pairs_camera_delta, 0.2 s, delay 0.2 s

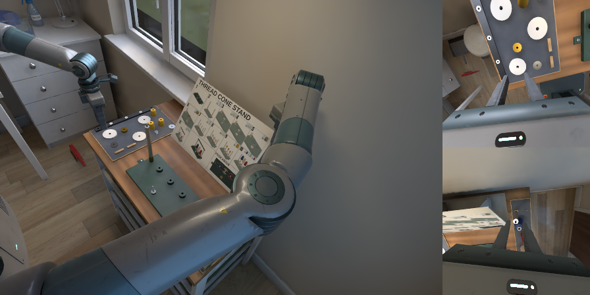R 179 24 784, -13 68 72, 47 69 -56, 32. L -503 -104 1007, -13 68 72, 58 64 -50, 43. Base. Camera 798, 13 -68 -72

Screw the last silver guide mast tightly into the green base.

R: position x=-7 y=+37 z=+42 rotation rx=+0.0 ry=+0.0 rz=+0.0 | L: position x=+0 y=+0 z=+0 | base forward=+0 left=+0 turn_left=+0.0
